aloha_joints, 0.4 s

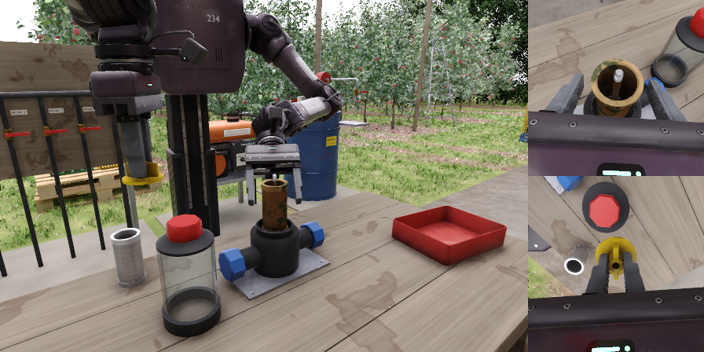R joints 111 28 -126 71 -71 26 -113, 596 -243 261, 0 0 -100, 90 -43 0, 17. L joints 30 34 -65 105 -2 -47 -126, 550 -7 157, 73 -35 -59, -44 -90 0, 80. Torso joints 806. Base. Camera 1039 -282 362, -85 44 -28, 46 89 -2
[0.530, 0.587, -1.137, 1.836, -0.028, -0.826, -2.204, 0.73, 1.940, 0.491, -2.204, 1.243, -1.240, 0.450, -1.976, 0.15, 0.806, 0.000, 0.000, 0.000]

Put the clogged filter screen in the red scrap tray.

[0.546, 0.552, -1.146, 1.772, -0.023, -0.796, -2.211, 0.73, 1.938, 0.490, -2.205, 1.234, -1.241, 0.451, -1.974, 0.00, 0.806, 0.000, 0.000, 0.000]
